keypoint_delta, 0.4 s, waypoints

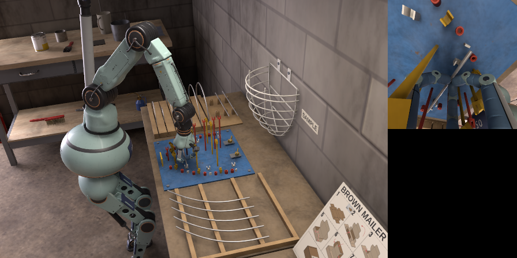R -116 1034 1411, -8 100 5, -99 -7 -13, 2, tips 0 -12 132, 6 4 132, -6 4 133. Base. Camera 1871, -4 53 85, 100 7 0

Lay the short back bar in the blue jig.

R499502500496500500505500501t500504498i497498498m503497497 B500500500
